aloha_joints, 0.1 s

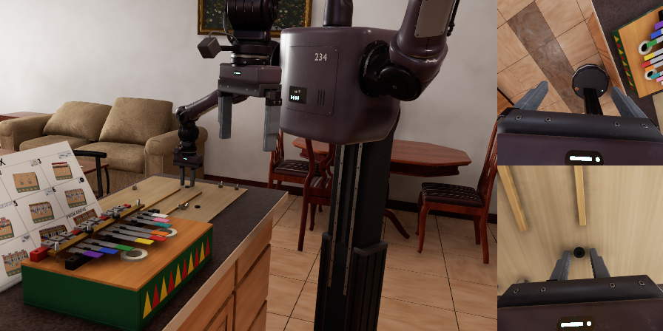R joints 130 118 -146 32 -64 6 -18, 6 -757 26, 0 0 -100, 54 -84 1, 34. L joints 143 31 -132 103 -71 40 152, 476 185 411, 0 0 -100, 0 -100 0, 110. Torso joints 920. Base. Camera 956 775 548, -62 -75 -24, -78 63 5
[2.499, 0.547, -2.300, 1.801, -1.245, 0.702, 2.651, 1.00, 2.272, 2.068, -2.550, 0.566, -1.115, 0.107, -0.314, 0.31, 0.920, 0.000, 0.000, 0.000]

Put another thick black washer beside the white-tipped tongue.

[2.502, 0.546, -2.301, 1.799, -1.248, 0.705, 2.648, 1.00, 2.328, 2.071, -2.556, 0.523, -1.130, 0.075, -0.355, 0.31, 0.918, 0.000, 0.000, 0.000]
